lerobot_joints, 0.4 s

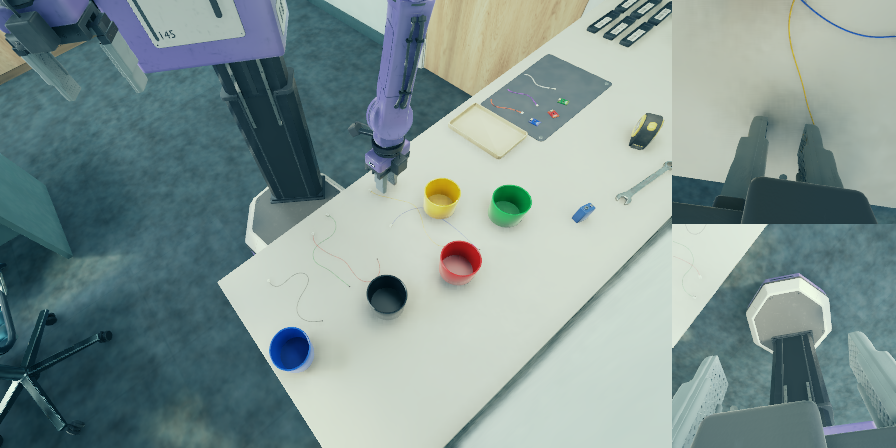R joints 148 19 63 96 111 102 -151, 411 -31 448, 0 0 -100, 0 -100 0, 94. L joints 131 33 -15 126 64 8 -63, 314 370 25, 2 -3 -100, 65 -76 4, 26. Torso joints 816. Camera 837 334 735, -50 -11 -86, 1 99 -13
{"right_j1.pos": 147.8, "right_j2.pos": 19.1, "right_j3.pos": 62.6, "right_j4.pos": 96.5, "right_j5.pos": 111.1, "right_j6.pos": 102.4, "right_j7.pos": -151.0, "right_grip.pos": 100, "left_j1.pos": 130.8, "left_j2.pos": 32.9, "left_j3.pos": -14.8, "left_j4.pos": 126.4, "left_j5.pos": 64.5, "left_j6.pos": 7.9, "left_j7.pos": -62.7, "left_grip.pos": 27, "t1.pos": 815.9}

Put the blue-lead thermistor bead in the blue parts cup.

{"right_j1.pos": 147.7, "right_j2.pos": 19.1, "right_j3.pos": 62.6, "right_j4.pos": 96.7, "right_j5.pos": 111.1, "right_j6.pos": 102.1, "right_j7.pos": -150.6, "right_grip.pos": 100, "left_j1.pos": 125.5, "left_j2.pos": 4.8, "left_j3.pos": -21.1, "left_j4.pos": 122.7, "left_j5.pos": 80.9, "left_j6.pos": -18.1, "left_j7.pos": -11.1, "left_grip.pos": 27, "t1.pos": 817.6}
